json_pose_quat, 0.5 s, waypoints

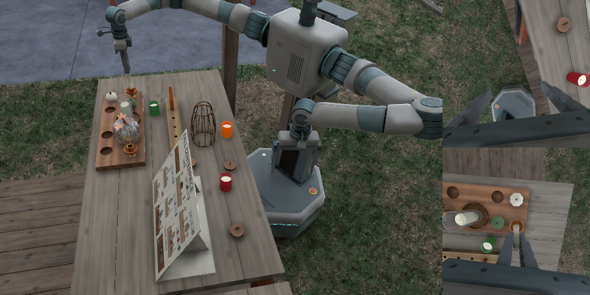R 587 -574 190, 0 0 -100, -59 -81 0, 15. L 468 342 149, 0 1 -100, 74 -67 -1, 128. Base. Camera 1231 776 1065, -49 -52 -70, -74 68 2
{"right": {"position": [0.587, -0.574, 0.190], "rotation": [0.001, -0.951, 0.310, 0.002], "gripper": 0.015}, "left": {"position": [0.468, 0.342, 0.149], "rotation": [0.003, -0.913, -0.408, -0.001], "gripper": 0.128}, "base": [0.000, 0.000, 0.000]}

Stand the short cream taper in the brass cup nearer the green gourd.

{"right": {"position": [0.587, -0.574, 0.174], "gripper": 0.000}, "left": {"position": [0.466, 0.342, 0.150], "rotation": [-0.003, -0.912, -0.410, 0.001]}, "base": [0.000, 0.000, 0.001]}
